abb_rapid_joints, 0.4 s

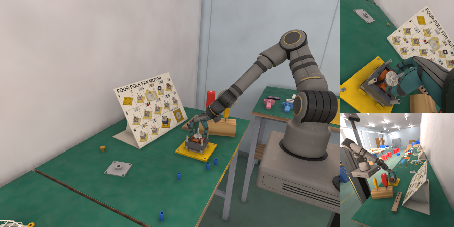R joints 69 47 62 131 54 -27 -89, 464 -40 82, 2 0 -100, 100 1 2, 45, tips 13 10 104, 20 68 105, 5 68 105. Torso joints 590. Base. Camera 144 818 577, 44 -81 -40, -88 -48 1
MoveAbsJ [69.0,46.8,61.8,130.9,53.8,-27.2,-89.0], vmax, fine, tool0;
g_MoveTo 45.2;
Set_thumb [12.9,10.5,104.1];
Set_index [20.2,68.3,105.4];
Set_middle [5.4,68.2,105.4];
Set_torso [590.0];
Set_base [0.0,0.0,0.0];

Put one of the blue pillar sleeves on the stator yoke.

MoveAbsJ [70.8,41.4,64.5,131.6,61.0,-24.2,-92.4], vmax, fine, tool0;
g_MoveTo 42.3;
Set_thumb [12.9,14.1,104.1];
Set_index [20.2,66.2,105.4];
Set_middle [5.5,66.1,105.4];
